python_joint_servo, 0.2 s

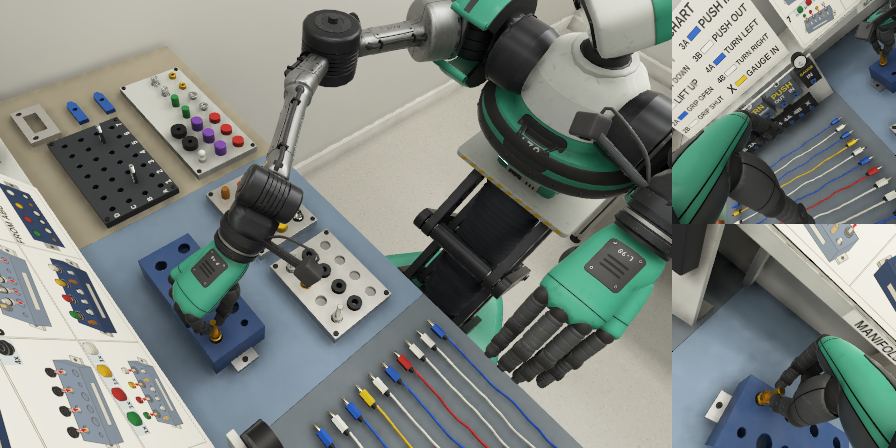R joints 96 24 -87 65 61 -63 47, 704 -104 102, 2 1 -100, 100 0 2, 0, tips 15 35 125, 16 56 126, 7 45 65, -10 42 58, -21 40 53. L joints 104 55 -61 116 76 -100 55, 475 181 296, 0 0 -100, -100 0 0, 96, tips 15 12 123, 21 -106 124, 4 -106 125, -13 -107 122, -28 -104 102. Torso joints 235. Base. Camera 814 157 727, -47 -37 -80, -74 66 13
right.servo_j([1.684, 0.416, -1.525, 1.129, 1.072, -1.101, 0.817])
right.gripper.move(0.000)
right.move_thumb(0.015, 0.035, 0.125)
right.move_index(0.016, 0.056, 0.126)
right.move_middle(0.007, 0.045, 0.065)
right.move_ring(-0.010, 0.042, 0.058)
right.move_little(-0.021, 0.040, 0.053)
left.servo_j([1.811, 0.964, -1.062, 2.028, 1.322, -1.746, 0.965])
left.gripper.move(0.096)
left.move_thumb(0.015, 0.012, 0.123)
left.move_index(0.021, -0.106, 0.124)
left.move_middle(0.004, -0.106, 0.125)
left.move_ring(-0.013, -0.107, 0.122)
left.move_little(-0.028, -0.104, 0.102)
torso.move(0.235)
base.move(0.000, 0.000, 0.000)

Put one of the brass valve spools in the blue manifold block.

right.servo_j([1.676, 0.415, -1.527, 1.128, 1.066, -1.092, 0.822])
right.move_thumb(0.016, 0.042, 0.123)
right.move_index(0.017, 0.048, 0.124)
right.move_little(-0.021, 0.040, 0.054)
